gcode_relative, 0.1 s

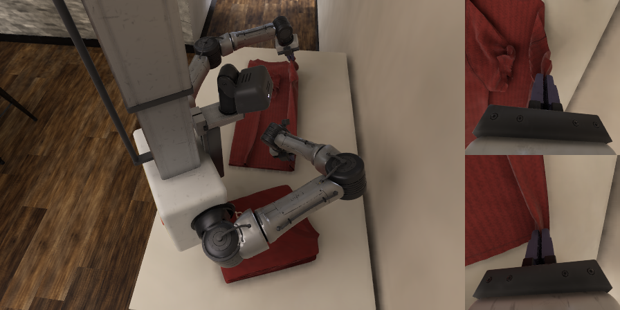R 436 64 873, 47 -8 -88, 77 -46 45, 4. L 673 499 968, 38 1 -93, 83 -46 33, 4. Base. Camera -40 -516 1905, 21 54 -82, 92 -40 -3

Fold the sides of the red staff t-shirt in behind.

T1 G91 G1 X-3.1 Y1.8 Z-0.3 A-0.7 B-1.1 C-0.4 S0.7
T2 G91 G1 X-6.7 Y4.5 Z-2.3 A-0.8 B-0.5 C0.5 S5.6
